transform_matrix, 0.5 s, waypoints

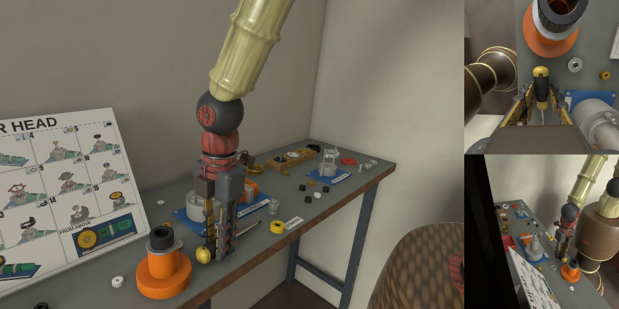R 488 -6 25, 1 -1 -100, 99 -17 1, 31. Camera 212 401 411, 49 -80 -36, -85 -53 3
matrix: 0.172 0.985 0.005 0.488 0.985 -0.172 -0.011 -0.006 -0.009 0.007 -1.000 0.025; gripper: 0.031

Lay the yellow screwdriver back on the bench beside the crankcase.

matrix: 0.181 0.983 -0.001 0.487 0.983 -0.181 0.002 -0.006 0.001 -0.002 -1.000 0.024; gripper: 0.046
